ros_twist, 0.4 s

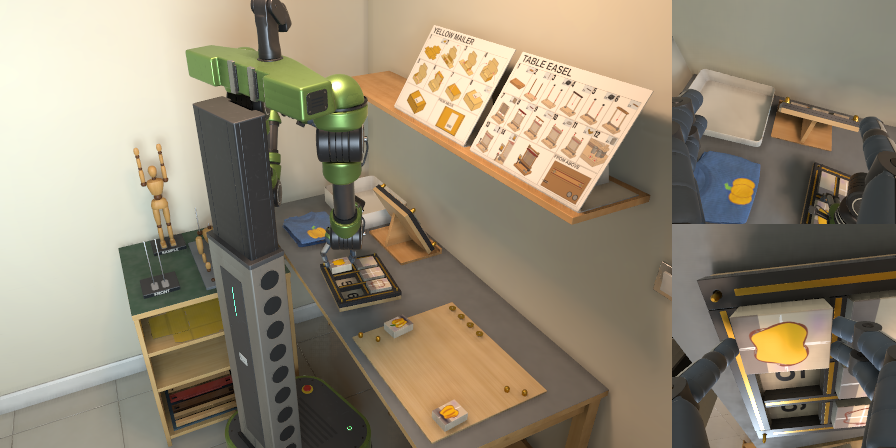R 335 117 67, 1 -8 -100, 91 -41 4, 76, tips 0 -47 145, 12 46 146, -12 46 147. L 475 324 516, 81 -18 -55, -14 -98 11, 126, tips 0 75 145, 12 -74 147, -12 -74 147. Base. Camera -790 -1274 1268, 54 67 -50, 77 -64 -3

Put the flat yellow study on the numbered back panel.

right_twist: {linear: {x: 0.003, y: -0.010, z: -0.025}, angular: {x: 0.08, y: 0.01, z: 0.00}}
right_gripper: {position: 0.073}
right_thumb: {thumb_x: 0.000, thumb_y: 0.000, thumb_z: 0.000}
right_index: {index_x: 0.000, index_y: 0.000, index_z: 0.000}
right_middle: {middle_x: 0.000, middle_y: 0.000, middle_z: 0.000}
left_twist: {linear: {x: 0.000, y: 0.000, z: 0.000}, angular: {x: 0.00, y: 0.00, z: 0.00}}
left_gripper: {position: 0.126}
left_thumb: {thumb_x: 0.000, thumb_y: 0.000, thumb_z: 0.000}
left_index: {index_x: 0.000, index_y: 0.000, index_z: 0.000}
left_middle: {middle_x: 0.000, middle_y: 0.000, middle_z: 0.000}
cmd_vel: {linear: {x: 0.000, y: 0.000}, angular: {z: 0.000}}
